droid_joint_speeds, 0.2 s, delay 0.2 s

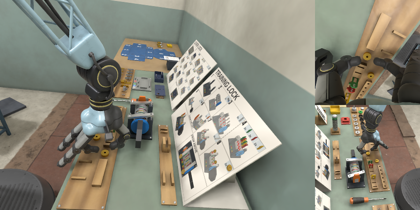R joints 44 45 37 120 -53 33 -158, 604 -129 30, 0 0 -100, -99 -17 0, 31, tips 0 -29 158, 30 123 159, 0 26 160, -30 125 157. Torso joints 517. Camera 637 -550 487, 24 80 -54, 97 -21 12

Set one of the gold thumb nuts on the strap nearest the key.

[-0.03, 0.04, -0.04, -0.01, -0.05, -0.03, 0.04, 0.82, 0.000, 0.018, 0.002, 0.000, 0.000, 0.000, 0.000, -0.017, 0.003, 0.000, 0.000, 0.000, 0.000]
